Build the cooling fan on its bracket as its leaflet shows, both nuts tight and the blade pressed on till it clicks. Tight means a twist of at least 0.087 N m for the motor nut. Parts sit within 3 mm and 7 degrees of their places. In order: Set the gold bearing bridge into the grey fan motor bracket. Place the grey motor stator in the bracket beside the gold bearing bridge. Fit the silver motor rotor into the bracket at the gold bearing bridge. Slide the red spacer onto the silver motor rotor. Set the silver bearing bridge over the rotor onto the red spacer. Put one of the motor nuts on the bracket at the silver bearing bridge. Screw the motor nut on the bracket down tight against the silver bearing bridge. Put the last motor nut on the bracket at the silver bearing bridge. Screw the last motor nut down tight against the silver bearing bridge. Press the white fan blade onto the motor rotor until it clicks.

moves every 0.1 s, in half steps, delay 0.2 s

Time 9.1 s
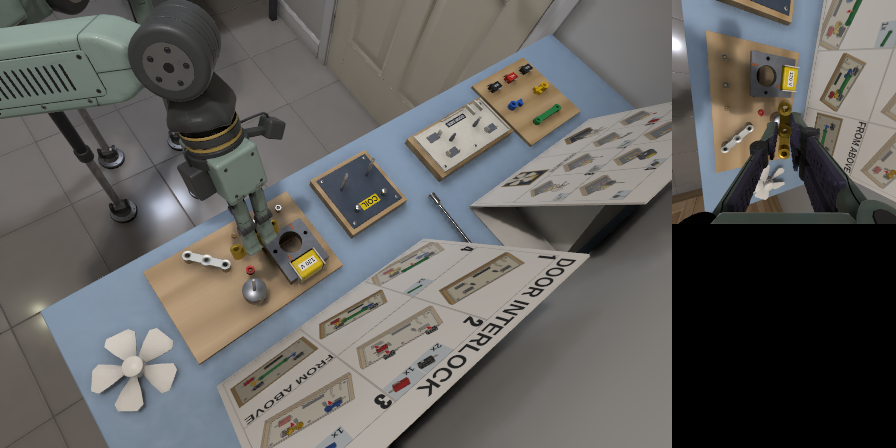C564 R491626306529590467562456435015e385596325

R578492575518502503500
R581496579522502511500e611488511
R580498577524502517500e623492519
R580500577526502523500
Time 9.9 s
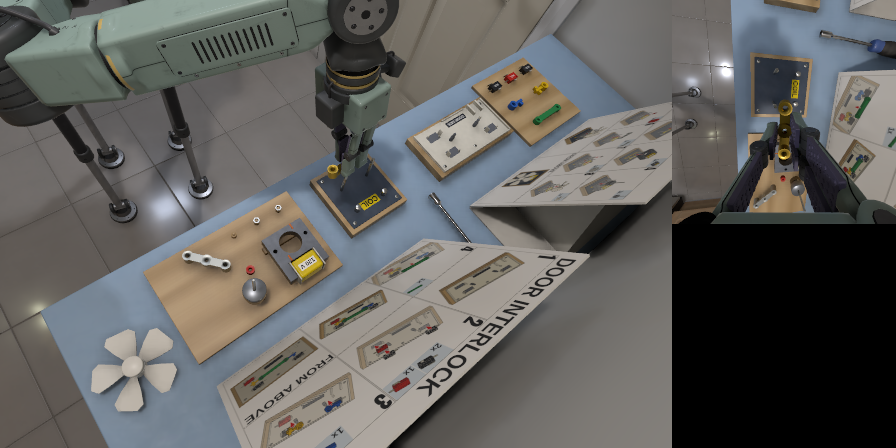C564 R524624338513599493564486424015e427591332

R513538516506502511500
R500532500
R499520498
hold
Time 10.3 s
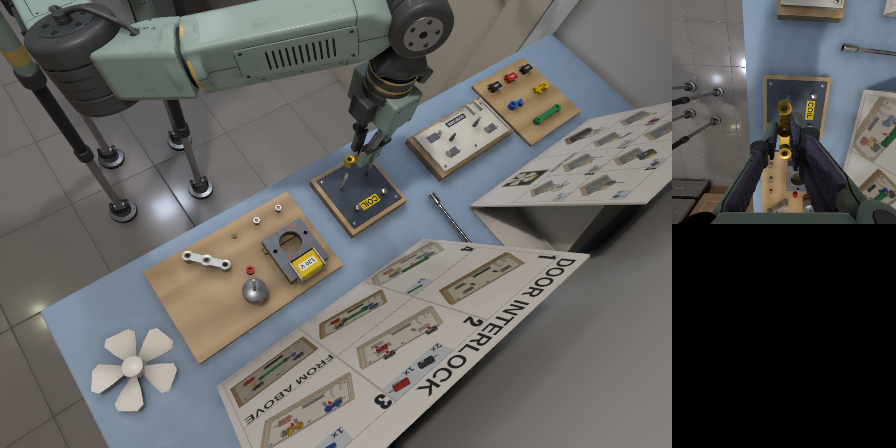C564 R529631345500600500563500422015e442593339

R500502500
hold
R500500500501500502500
hold
hold
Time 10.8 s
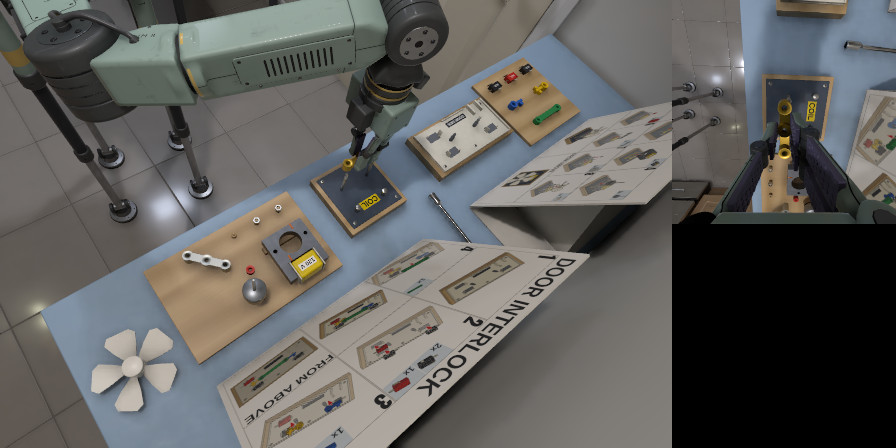C564 R529633345500600499563499422015e442595338

hold
R503504497500504500500
R507510492500508500500
R505514493
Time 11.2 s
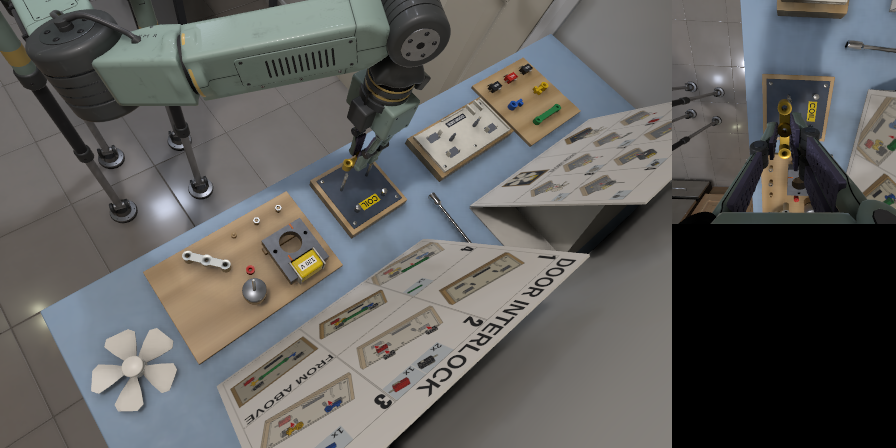C564 R529633345500600500563500422015e442595338

R503516497
R500514500
R500512500
R500512500
